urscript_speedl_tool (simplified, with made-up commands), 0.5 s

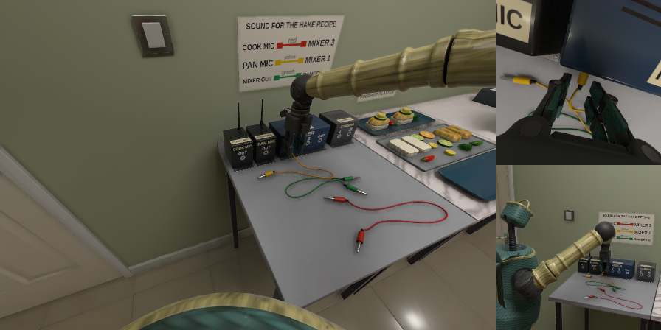R 182 430 605, 1 100 -2, 93 0 36, 35. Camera 504, 0 65 76, 100 0 0

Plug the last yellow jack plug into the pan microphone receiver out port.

speedl(in_tool([-0.043, -0.056, -0.022, -0.02, -0.01, -1.04]), a=5)
rq_move(174)
